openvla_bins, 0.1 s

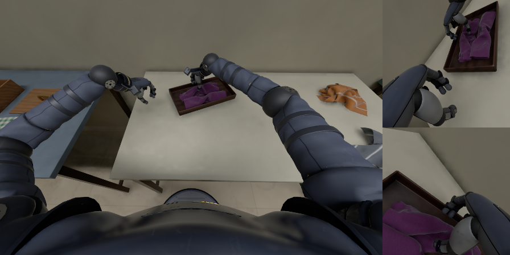R 30 -247 750, 0 52 85, -38 -79 48, 52, tips 15 14 124, 24 80 125, 6 80 125, -10 40 66, -21 39 60. L -202 -139 610, 4 48 88, -49 78 -40, 29, tips 15 -25 124, 23 -69 125, 6 -69 125, -10 -41 66, -21 -39 60. Base. Head 0 57. Camera 1402, 0 -54 -84

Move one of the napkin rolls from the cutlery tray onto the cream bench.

128 132 133 128 128 128 136 128 128 128 128 128 128 128 128 128 128 128 128 128 128 128 128 128 128 128 128 128 78 128 128 128 128 128 128 128 128 128 128 128 128 128 128 128 128 128 128 128 128
